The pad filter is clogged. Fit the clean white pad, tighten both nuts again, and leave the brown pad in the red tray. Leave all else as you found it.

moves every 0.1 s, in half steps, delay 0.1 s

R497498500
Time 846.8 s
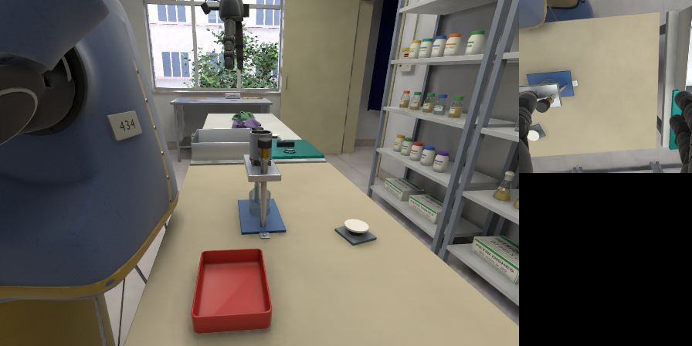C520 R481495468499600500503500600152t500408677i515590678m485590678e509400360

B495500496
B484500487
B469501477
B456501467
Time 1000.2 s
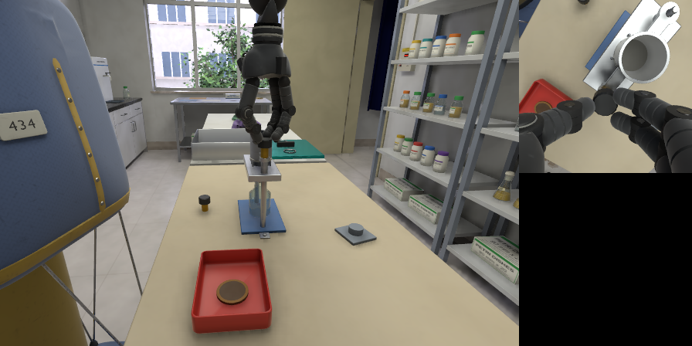C520 R505532394500600500572500570019t500476676i515518677m485518677e484418290

R497496503500414500500t500497500i500508500m500507500e484478506
R498498504500406500500t500498500i500507500m500506501
R498498504499404501500
R499498501497404500500e481476509
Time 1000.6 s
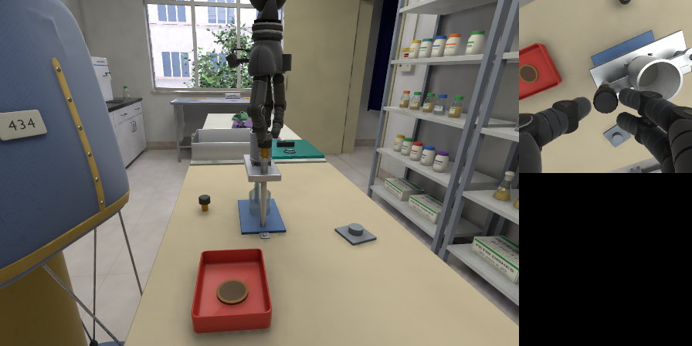C520 R505531394500600500516500599031t500472676i515526678m485526677e481413291

R497498503499404499500
R497498503500404500500e481476506
R499498501500404500500m500501500
R500500503500404500500
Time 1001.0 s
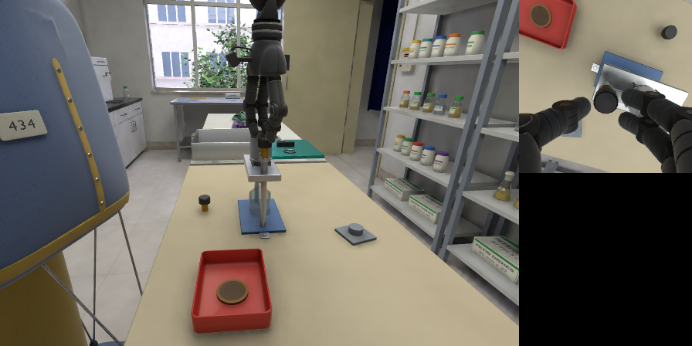C520 R505531394500600500446500584033t500472676i515527678m485527678e476407293

R498498504500404500500e480478513
R497498503497404500500
R497496503499404499500
R499498501500404500500e480478510
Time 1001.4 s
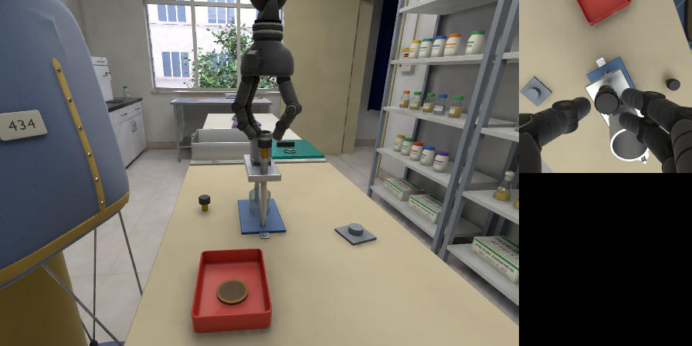C520 R505531394500600499403500525033t500471676i515527678m485527678e472402296

R499498501500404500500
R497498503500404500500e478478515
R498498504500404500500
R500498503500404500500e478478517
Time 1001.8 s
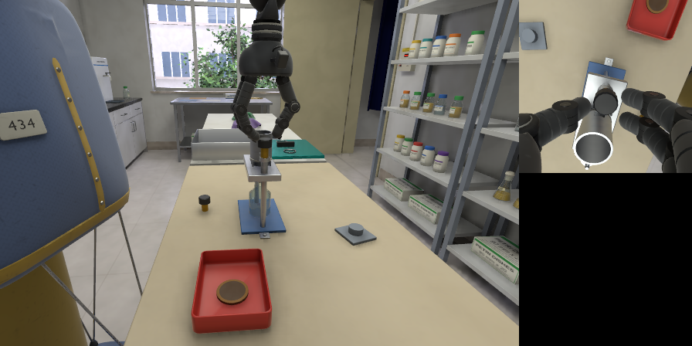C520 R505531394500600500411500454033t500471676i515527678m485527678e466396300

R500498503500404500500
R499498501500404500500
R499498501499404499500e473478521
R499498501499404499500
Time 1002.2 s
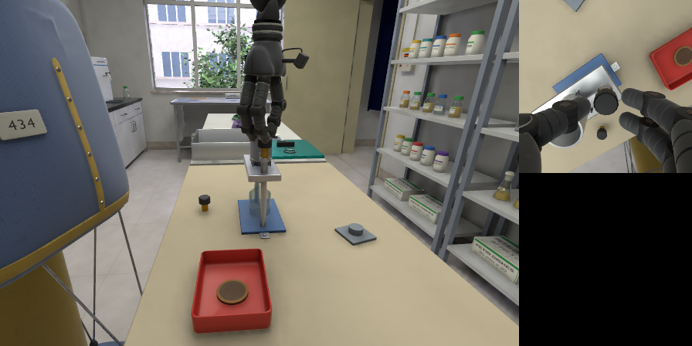C520 R505531394500600500466500406033t500471676i515527678m485527678e460391304

R497498503500404500500e475480523
R497500503499404501500
R500498503500404500500
R498498504500406500500e476482521
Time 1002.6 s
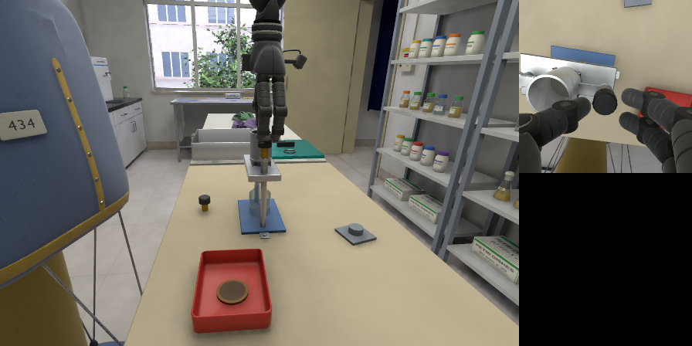C520 R505531394500600499538499408033t500471676i515527678m485527678e454386309

R499498501500438500500
R497498503500476500500
hold
hold
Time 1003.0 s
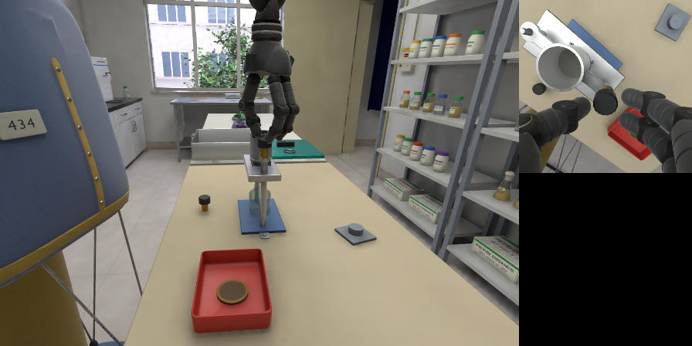C520 R505531394501600500570500428033t500471676i515527678m485527678e452384311

R499506501t500504500i500496500m500496500
R499514501
R500512503m500496500
R500506503t500499500i500496500m500496500
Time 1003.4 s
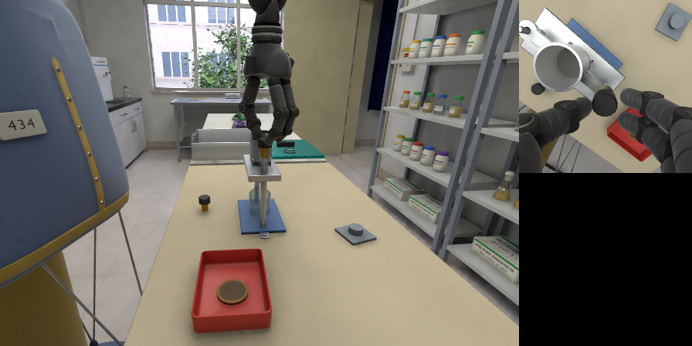C520 R505533394500600500569500428027t500474676i515524678m485525678e453385312

R499502501500504500500i500496500m500496500
R499502501500514500500m500496500
R499500501500546500500t500502500i500499500m500499500
R499498501500580500500t500511497i500495498m500494498e522518483
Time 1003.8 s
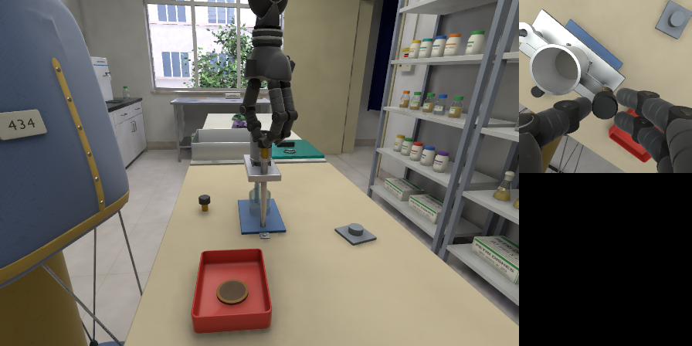C520 R505534394500600500562500422025t500473676i515521678m485521678e455387310

R500498503500596500500t500520493i500488495m500488495
R498498504500598500500t500527489i500483493m500482493
R499498501500598500500m500483493e529524479
R499498501500598500500t500525489i500483494m500482493
